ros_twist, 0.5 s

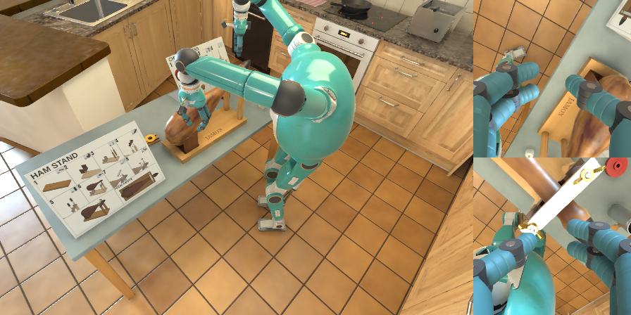R 327 -172 1192, 1 0 -100, 9 -100 0, 27, tips 0 -23 145, 12 22 147, -12 22 146. L 457 333 1169, -2 -1 -100, 96 -29 -2, 24, tips 0 21 146, 12 -20 146, -12 -20 146. Base. Camera 309 1025 1788, 0 -66 -75, -100 -5 5

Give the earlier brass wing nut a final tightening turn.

right_twist: {linear: {x: -0.039, y: 0.038, z: -0.050}, angular: {x: -0.02, y: 0.01, z: 1.28}}
right_gripper: {position: 0.027}
right_thumb: {thumb_x: 0.000, thumb_y: 0.000, thumb_z: 0.000}
right_index: {index_x: 0.000, index_y: 0.000, index_z: 0.000}
right_middle: {middle_x: 0.000, middle_y: 0.000, middle_z: 0.000}
left_twist: {linear: {x: 0.000, y: 0.000, z: 0.000}, angular: {x: 0.00, y: 0.00, z: 0.00}}
left_gripper: {position: 0.024}
left_thumb: {thumb_x: 0.000, thumb_y: 0.000, thumb_z: 0.000}
left_index: {index_x: 0.000, index_y: 0.000, index_z: 0.000}
left_middle: {middle_x: 0.000, middle_y: 0.000, middle_z: 0.000}
cmd_vel: {linear: {x: 0.000, y: 0.000}, angular: {z: 0.000}}
